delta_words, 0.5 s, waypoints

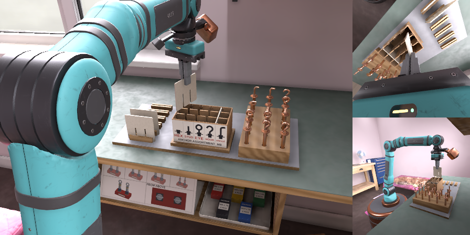R 3 402 858, 0 100 -1, -74 0 67, 2. Base. Camera 613, -3 53 85, 100 6 0

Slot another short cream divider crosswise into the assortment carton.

R right 65 down 10 near 31 ccw 25 close 2 B500500500
